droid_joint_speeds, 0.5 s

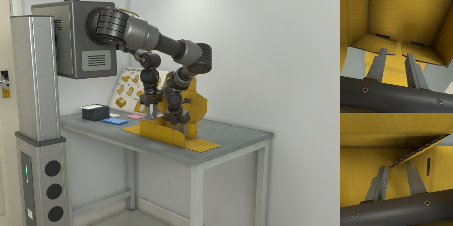R joints 72 13 -113 85 -44 -33 137, 555 -58 32, 39 16 -91, 31 -95 -3, 32. L joints 83 13 -115 88 -63 -9 78, 515 118 82, 5 0 -100, -100 -5 -5, 32. Torso joints 824. Base. Camera -687 -1454 525, 63 75 -21, 77 -64 0

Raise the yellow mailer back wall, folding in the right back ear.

[0.02, 0.06, 0.02, 0.11, -0.04, -0.04, 0.03, 0.71, 0.00, 0.00, 0.00, 0.00, 0.00, 0.00, 0.00, 0.69, 0.001, 0.000, 0.000, 0.000]
